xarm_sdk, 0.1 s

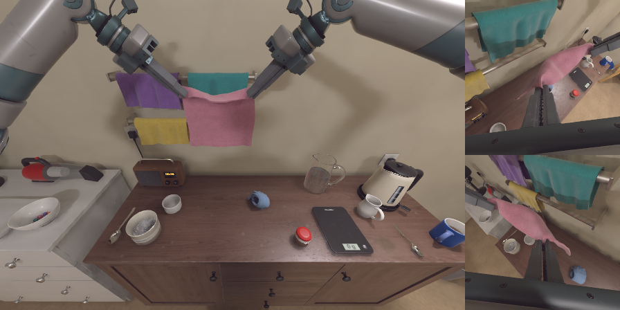R 642 -62 684, 34 58 -74, 53 -77 -36, 4. L 641 157 684, 33 -58 -74, -53 -77 36, 3. Base. Head 0 35. Camera 143 0 801, 82 0 -58, 0 -100 0
right.set_servo_cartesian([641.5, -61.5, 683.5, -154.1, -35.0, 19.3])
right.set_gripper_position(27)
left.set_servo_cartesian([641.3, 156.6, 684.1, 154.1, -34.3, -19.3])
left.set_gripper_position(21)
base.move(0.0, 0.0, 0.0)
head.move(0.0, 34.9)

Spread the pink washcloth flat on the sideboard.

right.set_servo_cartesian([649.6, -63.7, 647.6, -153.3, -33.0, 18.9])
right.set_gripper_position(29)
left.set_servo_cartesian([649.5, 154.6, 648.0, 153.4, -32.6, -18.9])
left.set_gripper_position(26)
base.move(-0.1, 0.1, 0.0)
head.move(-0.1, 34.9)
